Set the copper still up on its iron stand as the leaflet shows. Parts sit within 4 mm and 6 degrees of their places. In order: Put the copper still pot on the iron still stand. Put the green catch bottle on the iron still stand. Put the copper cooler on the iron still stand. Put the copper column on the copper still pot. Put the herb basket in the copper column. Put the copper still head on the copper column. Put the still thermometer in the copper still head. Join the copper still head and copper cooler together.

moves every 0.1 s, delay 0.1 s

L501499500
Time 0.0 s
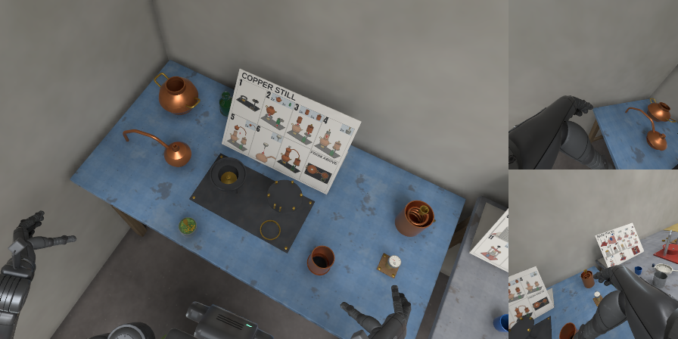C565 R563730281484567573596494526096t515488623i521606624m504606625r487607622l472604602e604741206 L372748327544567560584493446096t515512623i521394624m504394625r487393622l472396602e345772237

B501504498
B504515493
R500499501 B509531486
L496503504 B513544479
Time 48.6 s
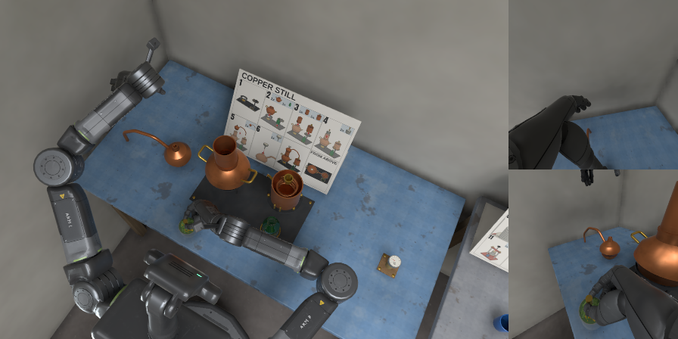C565 R446803349437576486479500598003t515533625i516560626m506543575r490541566l479539560e552769295 L414747436514592536596496472096t515520618i521386620m504386621r487385617l472388597e378725358

Rt500507498i501494498m500500499r500500499l500500499
R501493499500501499500t501513495i502488495m500500497r500500497l501500497
R501480500500504499500t502518493i503484493
R504463503501508500500t502516494m500500497r500500497
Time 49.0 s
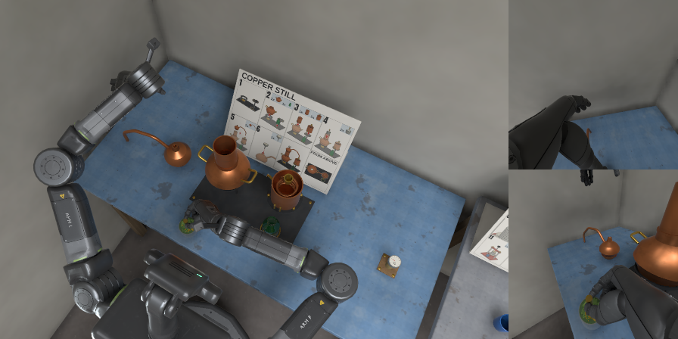C565 R447802349437577487480500598001t515535624i516558625m506544573r490540564l479539558e552769295 L414747436514592536596496472096t515520618i521386620m504386621r487385617l472388597e378725358

R510451508501512500500t502517494i503484494m500500497r500500497l501500498
R516445513500515500500m500500497l501500498e501464495
R518442516500517500500m500500497r500500497l500500498e498460495
R517442518500518500500m500500497r500500497l500500498e495462496
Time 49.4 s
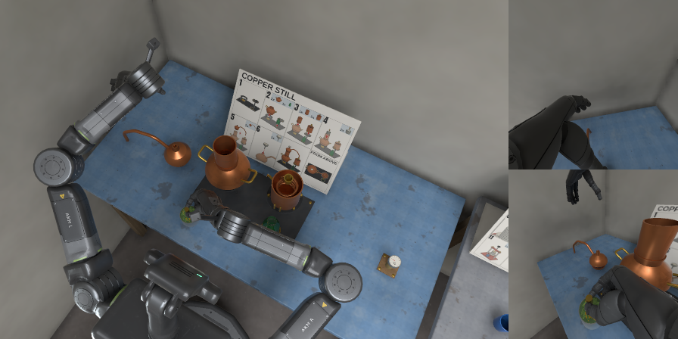C565 R451784353436577497496500600001t515535624i516558625m506544569r490540561l479539555e553759294 L414747436514592536596496472096t515520618i521386620m504386621r487385617l472388597e378725358

R515442518500517500500e492464497
R514442518500517500500m500500497r500501497l500501498e489465498
R514443518500516500500e487466498
R515443519500516500500m500500497e485466498 Le502498499
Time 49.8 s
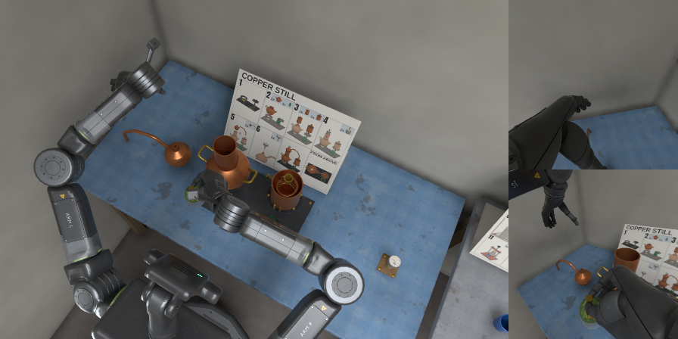C565 R456762362437577512519500598001t515535624i517558625m506544566r490541558l479540553e550744292 L414747436514592536596496472096t515520618i521386620m504386621r487385617l472388597e378726358

R517445521501516500500t503516495r499501499l500501499e482467498
R519446524501516500500
R522451528501516500500m500501498r500501499l500501499
R526459534500515500500
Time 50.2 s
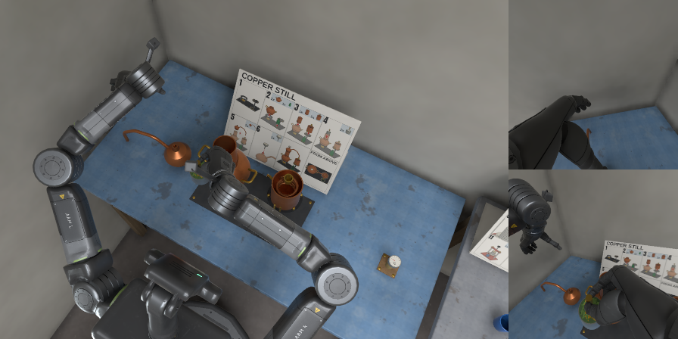C565 R463741371441577525539500592001t515535624i517558625m507544564r490542557l478541552e544731291 L414747435514592536596496472096t515520618i521386620m504386621r487385617l472388597e378725358

R531471539500515500500
R532485540500514500500e483494508
R527501534501513500500
R519508523501510500500
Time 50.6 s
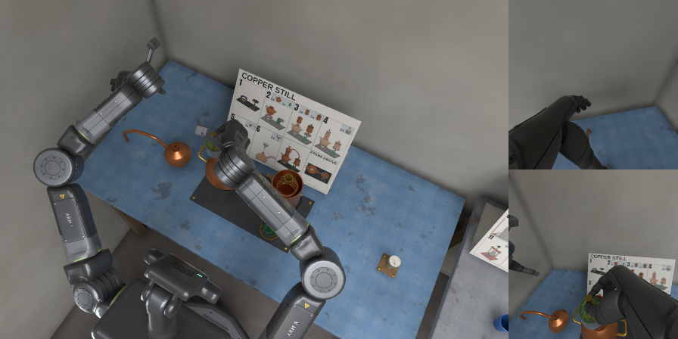C565 R475732387447577535556501583001t516535624i517558625m507545562r490542556l478541551e536726294 L414747436514592536596496472096t515520618i521386620m504386621r487385617l472388597e378725358

R510507511
hold
hold
hold
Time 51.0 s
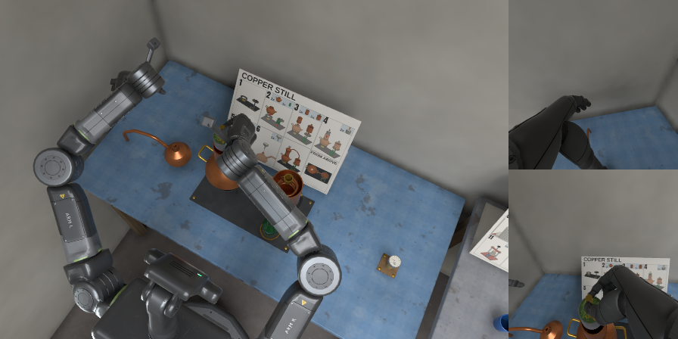C565 R478734392449577539561500579001t516535624i517558625m507545562r490542556l478541551e535727295 L414747436514592536596496472096t515520618i521386620m504386621r487385617l472388597e378725358

hold
hold
R501511497
R501522496
R501531497
